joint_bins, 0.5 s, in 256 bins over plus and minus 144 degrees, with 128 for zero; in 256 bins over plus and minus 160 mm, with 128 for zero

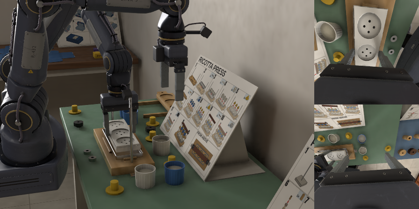R joints 16 10 14 86 -23 84 0, 428 -331 283, 0 0 -100, 0 -100 0, 110. L joints -30 45 18 106 -36 51 -18, 347 -60 75, 1 0 -100, -100 1 -1, 73. Torso joints 480. Base. Camera 61 -1455 645, 26 91 -32, 96 -28 0

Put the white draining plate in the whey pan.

128 128 128 128 128 128 128 255 128 130 127 128 127 126 129 144 128 128 128 128
